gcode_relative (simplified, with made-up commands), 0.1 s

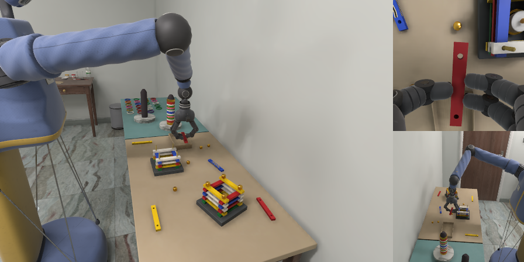R 760 -119 113, 2 1 -100, -98 18 -2, 14, tips 0 -19 158, 15 17 160, -15 17 159. Base. Camera 355 -1170 644, 38 84 -40, 92 -39 5

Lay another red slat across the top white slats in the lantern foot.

G91 G1 X-20.1 Y-17.4 Z4.6 A0.2 B0.0 C1.3 S0.4
